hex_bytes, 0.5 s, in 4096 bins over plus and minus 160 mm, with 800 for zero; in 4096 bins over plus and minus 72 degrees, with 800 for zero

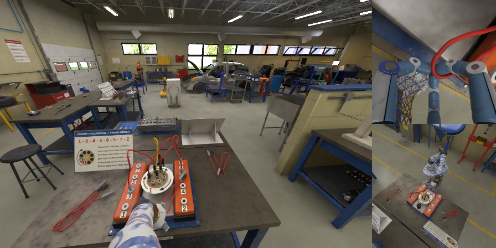R -119 676 322, 9 93 36, 95 -19 25, 7, tips 0 -12 133, 9 5 133, -10 6 133. Base. Camera 752, 0 46 89, 100 0 0

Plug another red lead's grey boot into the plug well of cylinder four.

9DEA7648D8147F9875FFF800800800800800800800800800800800800
